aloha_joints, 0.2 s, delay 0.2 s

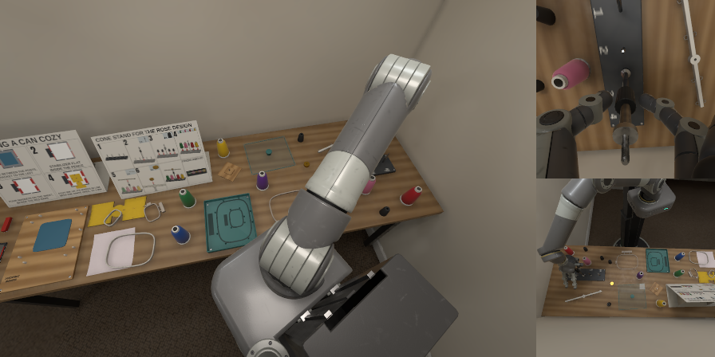R joints 71 60 -2 70 -12 62 -59, 272 -640 178, 2 4 -100, 84 -54 0, 35, tips 0 -30 176, 30 125 157, 0 28 178, -30 125 157. Torso joints 906. Base. Head -36 58. Camera -4 116 980, 43 -31 -85, -59 -81 0
[1.240, 1.042, -0.041, 1.216, -0.206, 1.074, -1.035, 0.23, 0.000, -0.030, 0.176, 0.030, 0.125, 0.157, 0.000, 0.028, 0.178, -0.030, 0.125, 0.157, 0.906, 0.000, 0.000, 0.000, -0.633, 1.015]

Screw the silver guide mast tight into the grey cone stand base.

[1.317, 1.046, 0.091, 1.211, -0.349, 1.076, -1.577, 0.14, 0.000, -0.022, 0.176, 0.030, 0.125, 0.157, 0.000, 0.021, 0.178, -0.030, 0.125, 0.157, 0.906, 0.000, 0.000, 0.000, -0.633, 1.015]
